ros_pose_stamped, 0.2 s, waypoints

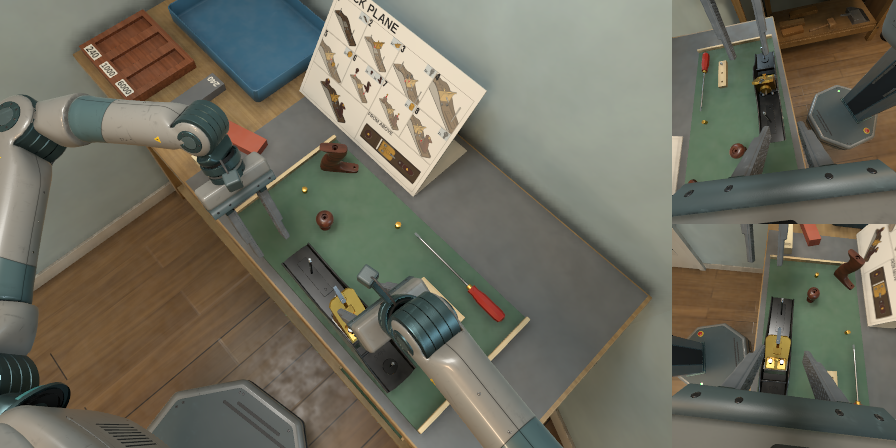R 524 -138 162, 13 42 -90, 95 -31 0, 71. L 523 73 164, -15 -51 -85, -96 28 0, 50. Base. Camera 324 -221 1012, 33 23 -92, 57 -82 0
right_pose: {position: {x: 0.5240, y: -0.1381, z: 0.1622}, orientation: {x: -0.788, y: -0.573, z: -0.181, w: 0.134}}
right_gripper: {position: 0.0707}
left_pose: {position: {x: 0.5230, y: 0.0733, z: 0.1640}, orientation: {x: 0.576, y: -0.770, z: 0.167, w: 0.220}}
left_gripper: {position: 0.0501}
base: {forward: 0.0000, left: 0.0000, turn_left: 0.000}

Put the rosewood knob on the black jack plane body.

right_pose: {position: {x: 0.5651, y: -0.0840, z: 0.1576}, orientation: {x: -0.814, y: -0.558, z: -0.127, w: 0.096}}
right_gripper: {position: 0.0667}
left_pose: {position: {x: 0.5244, y: 0.1267, z: 0.1639}, orientation: {x: 0.576, y: -0.770, z: 0.164, w: 0.220}}
